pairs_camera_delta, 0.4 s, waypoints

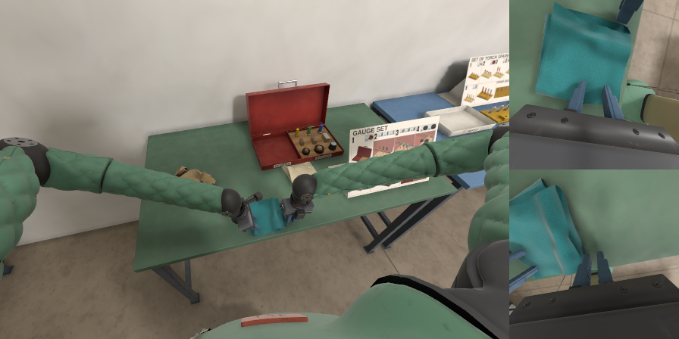R 143 198 845, -11 67 73, 98 -6 20, 12. L 1 211 841, 41 51 75, 25 74 -63, 30. Base. Head -14 49. Camera 794, 0 -65 -76

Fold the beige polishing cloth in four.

R: position x=+30 y=-58 z=-41 rotation rx=+0.0 ry=-0.8 rz=+0.8 grip=+9 | L: position x=+0 y=+0 z=+0 | base forward=+0 left=+0 turn_left=+0.0
